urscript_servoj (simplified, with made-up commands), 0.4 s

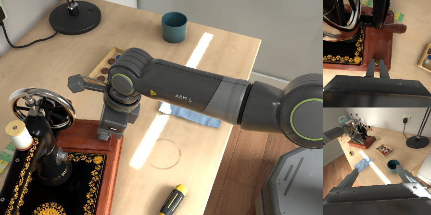R joints 29 1 83 57 -83 -47, 595 -21 984, 22 84 -50, 91 -36 -22, 110. L joints 25 33 58 25 -67 21, 599 511 819, 32 16 -93, 51 -86 3, 12. Torso joints 803. Camera 261 782 1419, 36 -52 -78, -82 -57 0
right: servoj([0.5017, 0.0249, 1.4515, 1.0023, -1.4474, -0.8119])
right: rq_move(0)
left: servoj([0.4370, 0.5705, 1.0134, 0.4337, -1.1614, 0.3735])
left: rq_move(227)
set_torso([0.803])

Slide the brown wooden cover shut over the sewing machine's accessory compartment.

right: servoj([0.5023, 0.0237, 1.4511, 1.0012, -1.4475, -0.8118])
left: servoj([0.4528, 0.5692, 0.9811, 0.4235, -1.1470, 0.3645])
left: rq_move(255)
